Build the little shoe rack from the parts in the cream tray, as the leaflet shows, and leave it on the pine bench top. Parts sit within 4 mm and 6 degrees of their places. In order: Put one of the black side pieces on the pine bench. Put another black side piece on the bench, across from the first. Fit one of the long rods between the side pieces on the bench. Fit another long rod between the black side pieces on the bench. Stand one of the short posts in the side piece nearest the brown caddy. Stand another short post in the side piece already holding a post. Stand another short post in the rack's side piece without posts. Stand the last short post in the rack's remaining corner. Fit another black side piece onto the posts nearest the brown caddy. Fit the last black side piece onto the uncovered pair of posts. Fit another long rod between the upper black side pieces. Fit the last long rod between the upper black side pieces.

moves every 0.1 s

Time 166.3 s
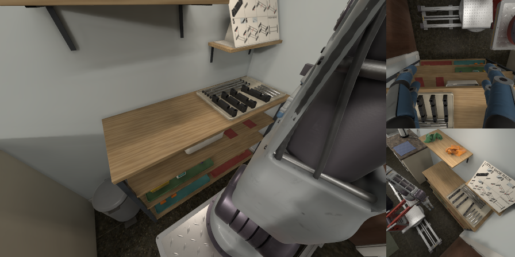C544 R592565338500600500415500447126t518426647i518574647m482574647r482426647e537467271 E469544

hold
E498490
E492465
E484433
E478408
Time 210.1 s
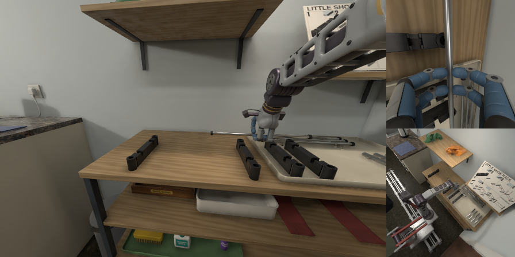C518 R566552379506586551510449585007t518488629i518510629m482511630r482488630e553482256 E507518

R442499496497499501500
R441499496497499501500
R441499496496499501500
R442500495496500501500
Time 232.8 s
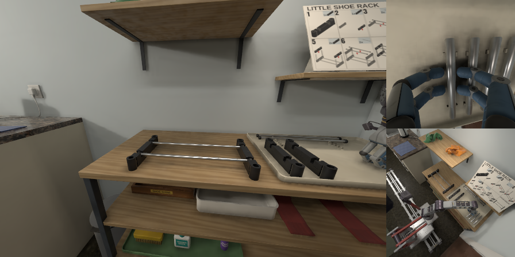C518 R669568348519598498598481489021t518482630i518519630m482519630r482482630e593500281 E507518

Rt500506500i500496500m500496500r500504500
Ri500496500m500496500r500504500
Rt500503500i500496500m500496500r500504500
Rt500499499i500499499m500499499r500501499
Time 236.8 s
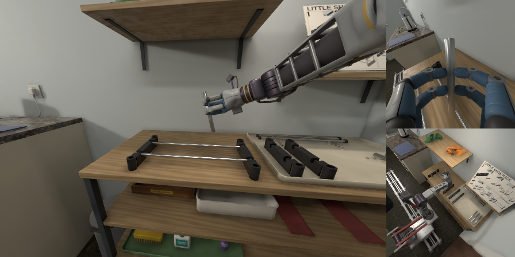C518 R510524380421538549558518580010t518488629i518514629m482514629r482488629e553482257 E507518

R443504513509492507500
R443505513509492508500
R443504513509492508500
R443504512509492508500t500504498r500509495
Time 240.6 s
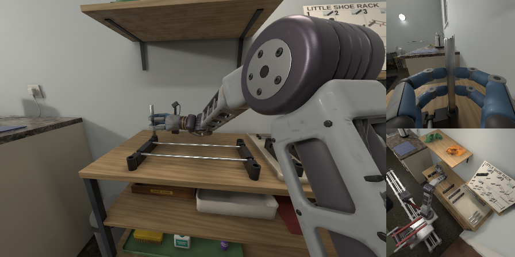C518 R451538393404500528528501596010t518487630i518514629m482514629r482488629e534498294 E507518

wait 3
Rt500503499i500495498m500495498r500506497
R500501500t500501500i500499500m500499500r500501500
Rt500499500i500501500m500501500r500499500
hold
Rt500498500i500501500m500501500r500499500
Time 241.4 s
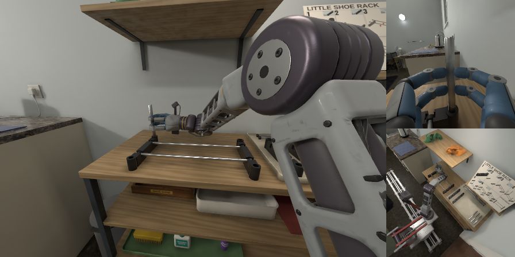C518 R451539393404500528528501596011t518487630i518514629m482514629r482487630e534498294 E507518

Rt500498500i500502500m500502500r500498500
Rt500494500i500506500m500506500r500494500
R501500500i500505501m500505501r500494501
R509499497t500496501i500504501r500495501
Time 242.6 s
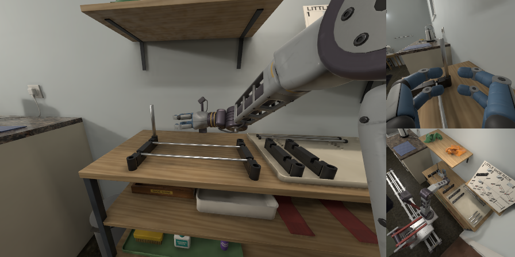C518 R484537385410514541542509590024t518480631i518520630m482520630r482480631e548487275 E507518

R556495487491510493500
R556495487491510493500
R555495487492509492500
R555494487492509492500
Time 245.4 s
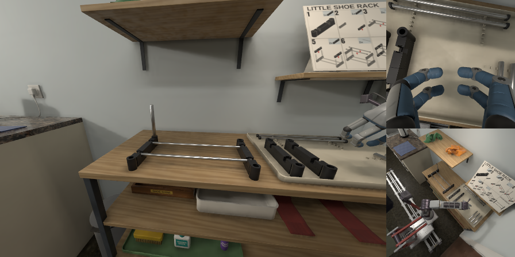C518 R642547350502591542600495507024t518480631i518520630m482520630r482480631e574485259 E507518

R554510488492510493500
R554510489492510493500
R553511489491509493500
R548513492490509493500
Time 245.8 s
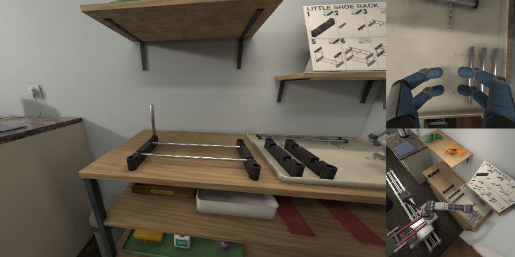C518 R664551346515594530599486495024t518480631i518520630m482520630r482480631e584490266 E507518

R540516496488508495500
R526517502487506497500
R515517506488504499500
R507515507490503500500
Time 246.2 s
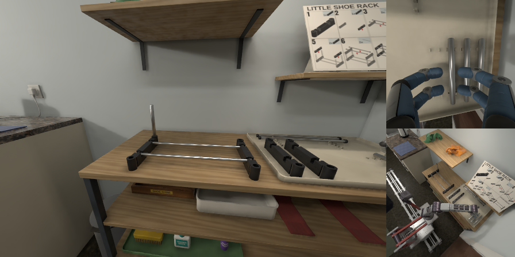C518 R676557345521597513597480489024t518480631i518520630m482520630r482480631e593497275 E507518

R504513506491502500500
R502507503
hold
hold
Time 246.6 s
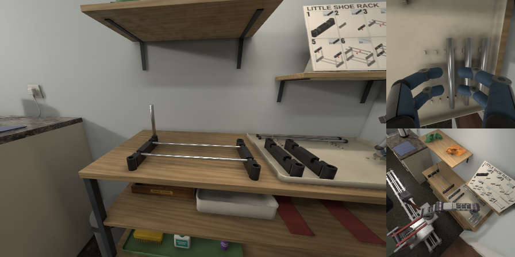C518 R678561346522598505597479489024t518480631i518520630m482520630r482480631e596500279 E507518

hold
R500503501498500501500t500502500i500499500m500499500r500502500
R501507502496501502500t500502499i500498499m500498499r500503499
R503512503495501502500t500505498i500494498m500494498r500506498
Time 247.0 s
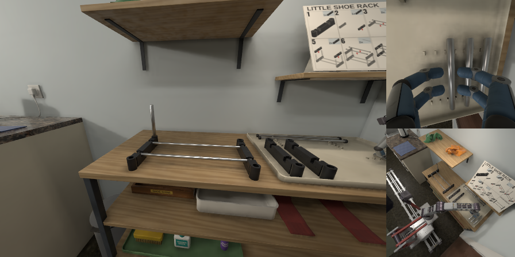C518 R678562347520598501597480489022t518481630i518519630m482519630r482482630e597502281 E507518

R503513501496501501500t500500499i500499500m500499500r500501500
R503513501497500501500t500499501r500499501
R502511500
hold
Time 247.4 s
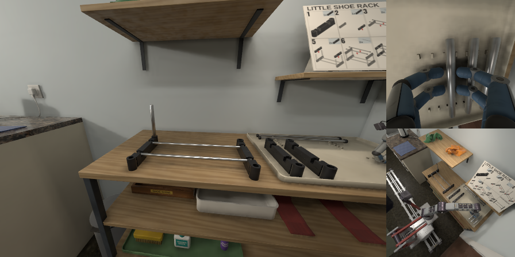C518 R679567347519598498598481490021t518481631i518518630m482518630r482482630e599504283 E507518

R500502499
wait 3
Rt500504500i500497500m500497500r500503500
Rt500505500i500496500m500496500r500505500
Rt500505500i500496500m500496500
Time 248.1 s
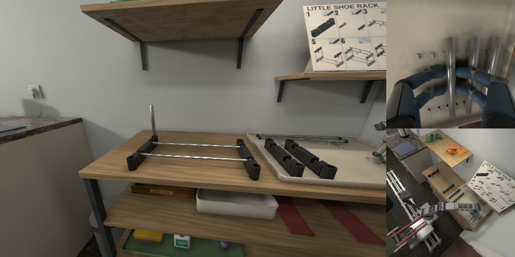C518 R679567347519598498598481490017t518483631i518517630m482517630r482483631e599504283 E507518

Rt500504500i500496500m500498500r500505500
Rt500499499i500498499m500498499r500502499
Rt500502498i500494497m500494497r500505497
Rt500504496i500490494m500490494r500509494
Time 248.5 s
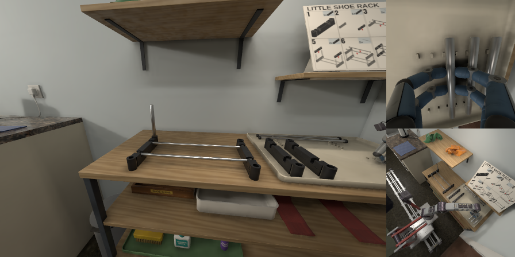C518 R679567347519598498598481490012t518487630i518514630m482514630r482487630e599504283 E507518

Rt500505496i500490494m500489494r500510494
R500495500501499501500t500504497m500491495
R500488500503497503500t500504498i500491496m500491496
R496479500506495504500
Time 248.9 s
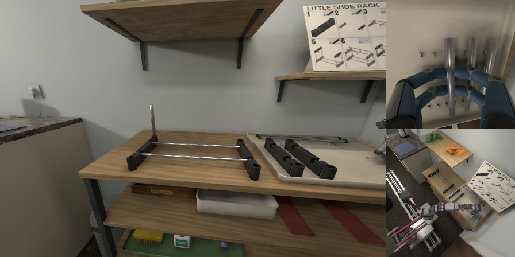C518 R679565347516599501598484492010t518487629i518513629m482513629r482487629e600504283 E507518

R488475499508493506500
R473474499509492507500
R458479499509491508500
R448481499510491508500
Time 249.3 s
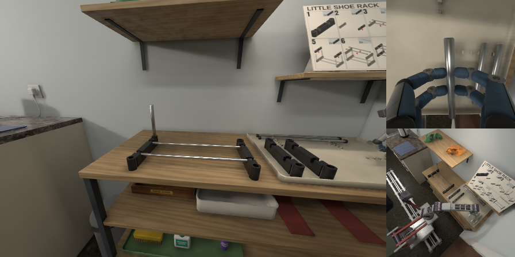C518 R666555347506599514600493502010t518487629i518513629m482513629r482487629e595498276 E507518

R445483499509492508500
R445484499509492508500
R444484499509492508500
R445484498509492508500
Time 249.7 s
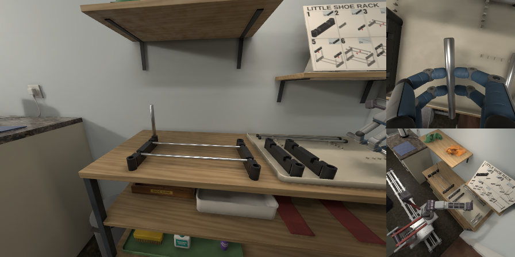C518 R643549346494596527599503512010t518487629i518513629m482513629r482487629e581489266 E507518

R445484499509492508500
R445484499509492508500
R445484499509492508500
R445484499509491508500
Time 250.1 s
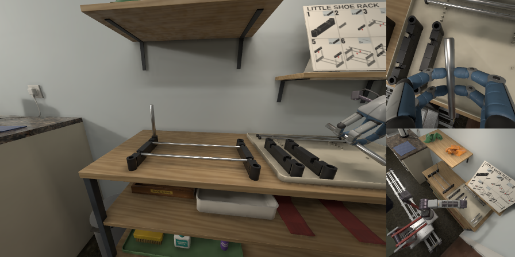C518 R621543346481591537596511524010t518487629i518513629m482513629r482487629e570484256 E507518

R445484500509491508500
R445484499509492508500
R445485499509492508500
R445485499509492507500
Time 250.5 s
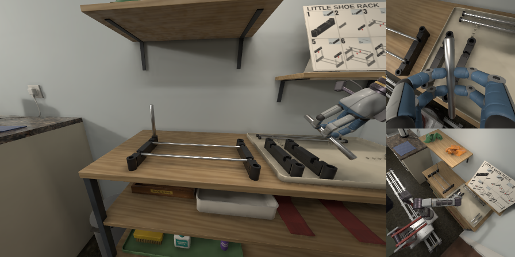C518 R598536345467583545591517537010t518487629i518513629m482513629r482487629e560481247 E507518

R445484500509491507500
R445484500509491508500
R445485500509491508500
R444486499509492508500
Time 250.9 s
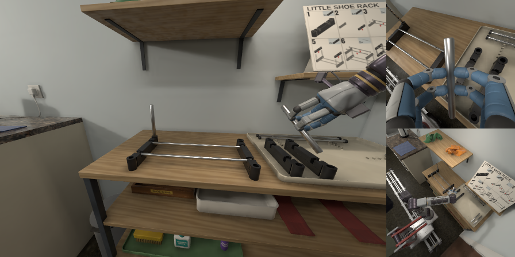C518 R576530345453573550584520550010t518487629i518513629m482513629r482487629e552480239 E507518

R444487499509492508500
R444489499509492508500
R444490500509492508500
R443492500509492507500
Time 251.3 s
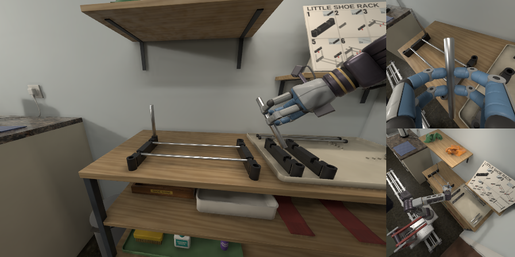C518 R553525345441561552576521561010t518487629i518513629m482513629r482487629e547481230 E507518

R443494499509492507500
R442497499509492507500
R442499499509492507500
R442501499508492507500
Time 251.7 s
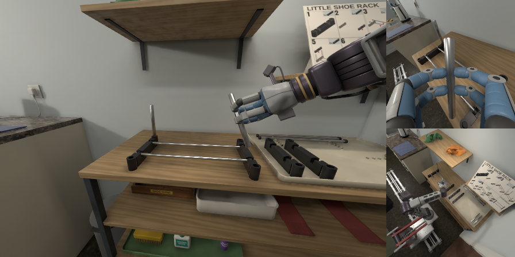C518 R529524344430549552567520572010t518487629i518513629m482513629r482487629e546481223 E507518

R442501499508492507500
R442503499508492507500
R442503499509492507500
R442504499509492508500
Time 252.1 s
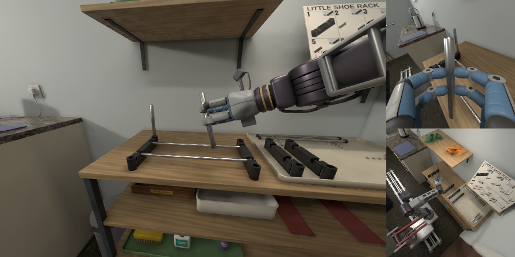C518 R506524343420536549557517581010t518487629i518513629m482513629r482487629e549481221 E507518

R442504500509492507500
R442504500508492507500
R441504499508492507500
R441504499508492507500
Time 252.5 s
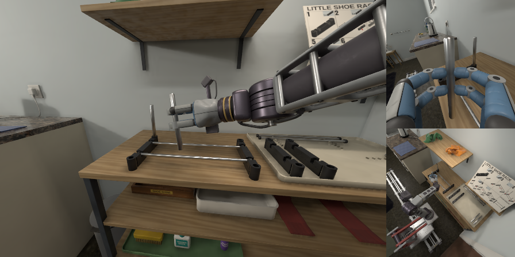C518 R482525342412522543546513588010t518487629i518513629m482513629r482487629e552481227 E507518

R441504500509492507500
R443504500509492507500
R447504500508493506500
R452505501507493506500
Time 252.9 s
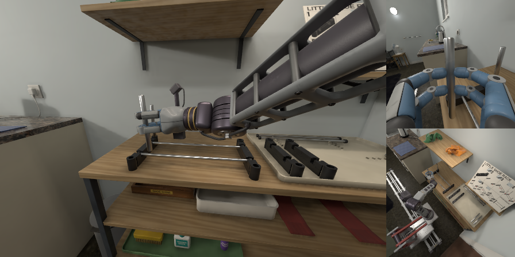C518 R460526341407510535536506593010t518487629i518513629m482513629r482487629e550480238 E507518

R458506503507494505500
R466509505506494505500
R473508505505495505500
R482508506504497504500
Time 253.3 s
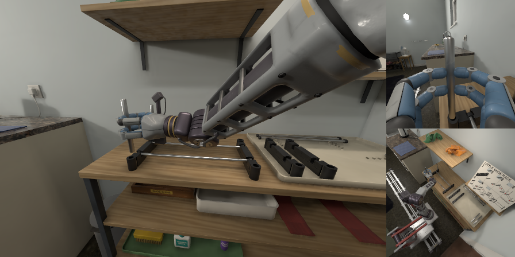C518 R447528342404501529529501596010t518487629i518513629m482513629r482487629e544481251 E507518

hold
hold
hold
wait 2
R500502500
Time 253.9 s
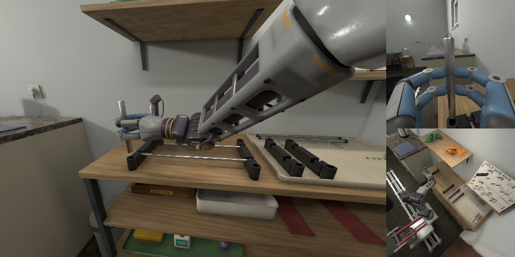C518 R446529343404500528528500596010t518487629i518513629m482513629r482487629e542482253 E507518

R500504500
R500505500499500500500
R500504500
R500504500
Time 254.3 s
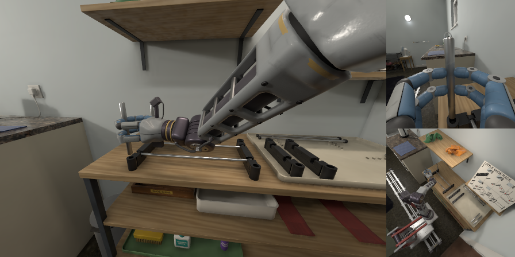C518 R446531343404500529529501596010t518487629i518513629m482513629r482487629e542482254 E507518

R500505500
R500505500
R500505500
R500506500
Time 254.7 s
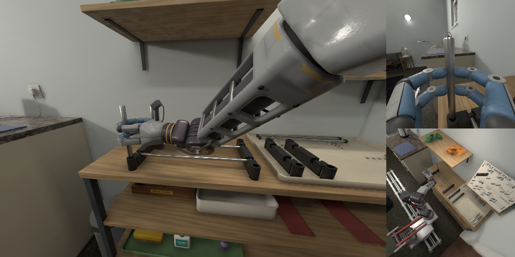C518 R446533343404500529529501596010t518487629i518513629m482513629r482487629e541482255 E507518

R500506500
R500506500499500500500
R500506500
R500506500
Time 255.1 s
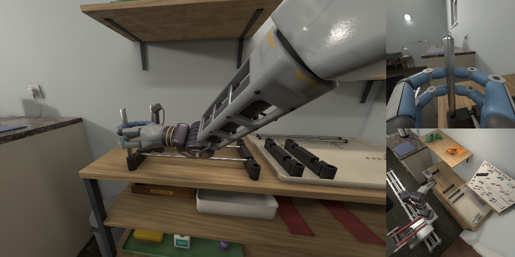C518 R446535343404500529529502596010t518487629i518513629m482513629r482487629e541482256 E507518

R500506500
R500506500
R500507500
R500506500
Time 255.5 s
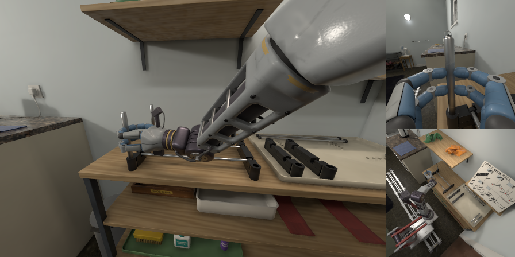C518 R446538343404500529529502596010t518487629i518513629m482513629r482487629e540483258 E507518

R500506500
R500506500
R500506500
R500500500
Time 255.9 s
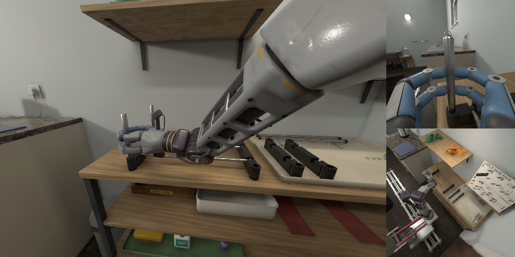C518 R446539343404500528528501596010t518487629i518513629m482513629r482487630e540483259 E507518

hold
hold
Rt500504498m500490494
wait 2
R500500500t500503499i500494497m500494497r500506497
Rt500501499i500499499m500498499r500502499
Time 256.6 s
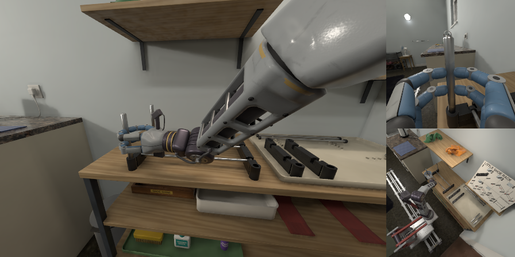C518 R446539343404500529529502596010t518487629i518513629m482513629r482487630e540483258 E507518

Rt500499500i500501500m500501500r500499500
hold
Rt500499500i500501500m500501500r500499500
Rt500499500i500501500m500501500r500499500
Rt500496500i500504500m500504500r500496500
R502500500t500495500i500505500m500505500r500494500
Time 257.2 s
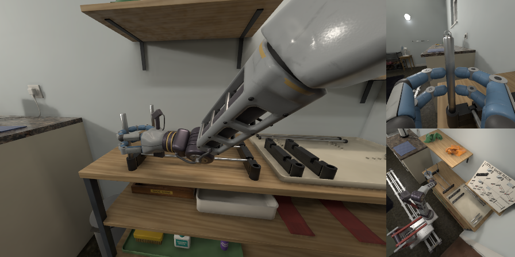C518 R446539343404500529529502596014t518485629i518515630m482516630r482485630e540483258 E507518

R509500497t500496501
R519499494i500503501m500502501
R531498493499502498500t500499501r500499501
R541498494497504497500
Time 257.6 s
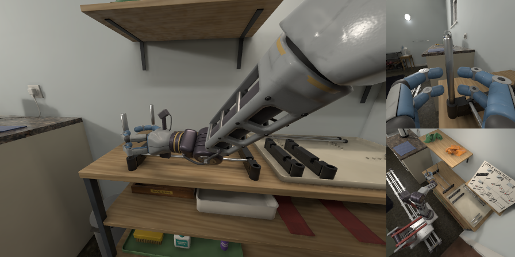C518 R453539341404501529529502596024t518480630i518520630m482520630r482480630e543482255 E507518

R549496496495506495500
R554496498493508494500
R557494499492509493500
R557495499492509493500
